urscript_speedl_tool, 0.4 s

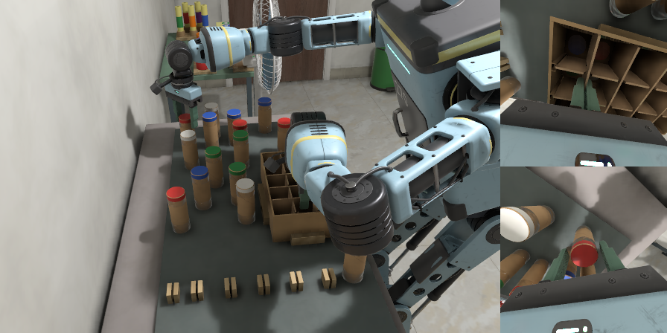R -216 639 1153, -1 100 0, -77 -1 64, 58. L 109 669 786, 0 100 0, -9 0 100, 2. Base. Camera 752, -2 58 81, 100 3 0

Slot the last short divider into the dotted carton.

speedl(in_tool([0.000, 0.000, 0.000, 0.00, 0.00, 0.00]), a=5) # right
rq_move(121) # right
speedl(in_tool([0.001, 0.000, 0.010, 0.00, 0.00, 0.00]), a=5) # left
rq_move(255) # left
set_base([0.000, 0.000, 0.000])
